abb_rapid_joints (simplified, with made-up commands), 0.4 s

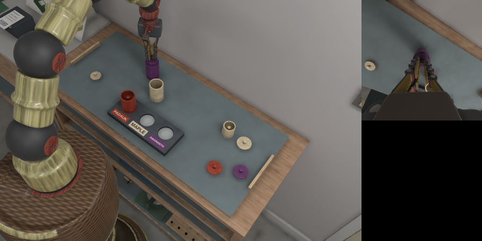R joints 8 34 30 72 0 45 -17, 693 -93 153, 0 0 -100, 16 -99 0, 11. Torso joints 420. Base. Camera -311 -482 1232, 55 13 -83, 28 -96 3
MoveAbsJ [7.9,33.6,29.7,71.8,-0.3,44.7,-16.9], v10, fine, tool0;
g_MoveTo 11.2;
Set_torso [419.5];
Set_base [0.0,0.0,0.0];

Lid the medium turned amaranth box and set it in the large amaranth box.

MoveAbsJ [8.0,35.1,30.7,71.5,-0.1,42.2,-17.1], v80, fine, tool0;
g_MoveTo 51.4;
Set_base [0.0,0.1,0.0];
